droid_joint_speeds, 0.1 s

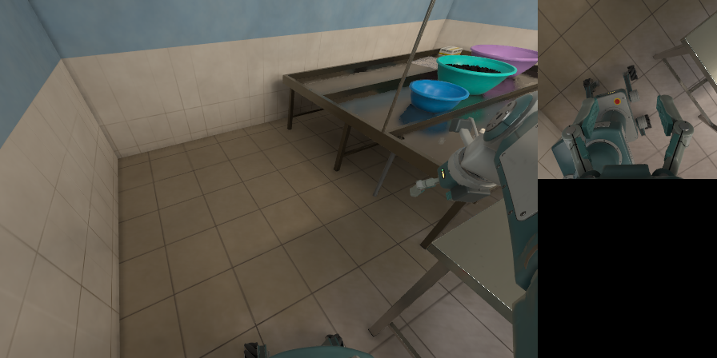R joints 41 -19 117 11 63 149, 303 -201 562, 38 -9 -92, -24 -97 0, 55. Base. Head -5 42. Camera 23 144 880, 74 -6 -67, -8 -100 0

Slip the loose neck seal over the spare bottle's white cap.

[0.00, 0.00, 0.00, 0.00, 0.00, 0.00, 0.21, 0.177, 0.103, -0.28, 0.00, 0.00]
